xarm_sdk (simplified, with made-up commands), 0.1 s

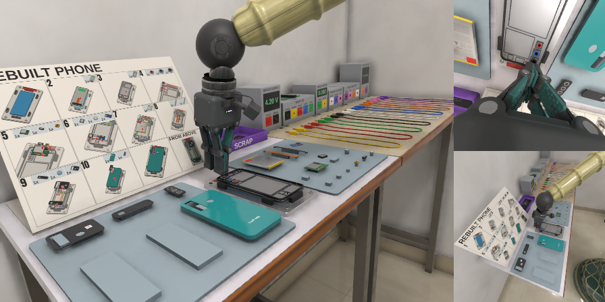R 814 -103 928, 17 -1 -99, 3 100 0, 0. Camera 370 319 1140, 67 -69 -29, -73 -68 -7
arm.set_servo_cartesian([814.2, -102.8, 928.3, -179.8, 9.7, 178.5])
arm.set_gripper_position(0)

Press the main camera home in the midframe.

arm.set_servo_cartesian([815.1, -102.4, 927.1, -179.8, 9.8, 178.5])
